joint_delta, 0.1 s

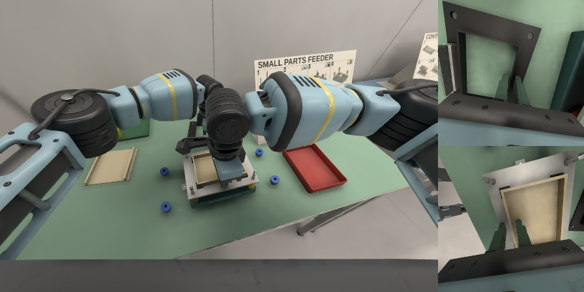R joints 116 17 -90 112 92 -89 -10, 386 -10 971, 0 1 -100, 96 26 1, 22. L joints 114 4 -102 55 96 -80 -39, 608 31 899, 1 1 -100, -100 -1 -1, 13. Torso joints 430. Base. Head 0 49. Camera 179 0 1337, 66 0 -75, 0 -100 0

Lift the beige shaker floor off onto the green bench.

R500500500500500500500478 B500500500
